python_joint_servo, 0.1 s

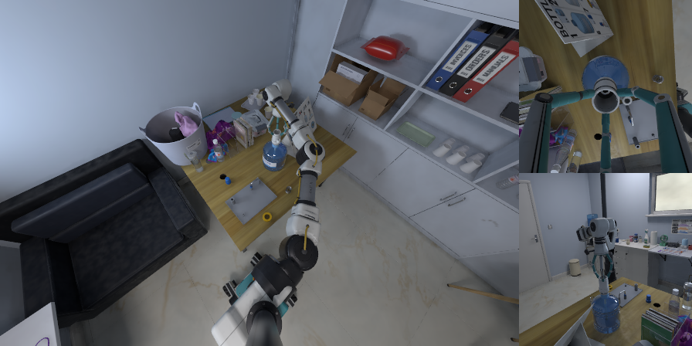R joints 103 61 -85 51 84 -104 -142, 568 -687 335, 0 0 -100, -67 74 0, 43, tips 0 -27 198, 25 14 199, -24 14 199. Torso joints 362. Base. Head -43 57. Camera 56 -60 1123, 39 -36 -85, -68 -73 0
arm.servo_j([1.792, 1.061, -1.478, 0.897, 1.471, -1.821, -2.480])
arm.gripper.move(0.043)
arm.move_thumb(0.000, -0.027, 0.198)
arm.move_index(0.025, 0.014, 0.199)
arm.move_middle(-0.024, 0.014, 0.199)
torso.move(0.362)
base.move(0.000, 0.000, 0.000)
head.move(-0.750, 1.001)

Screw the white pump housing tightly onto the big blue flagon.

arm.servo_j([1.757, 1.079, -1.473, 0.925, 1.479, -1.792, -2.468])
arm.gripper.move(0.028)
arm.move_thumb(0.000, -0.004, 0.192)
arm.move_index(-0.009, -0.007, 0.185)
arm.move_middle(0.008, -0.005, 0.186)
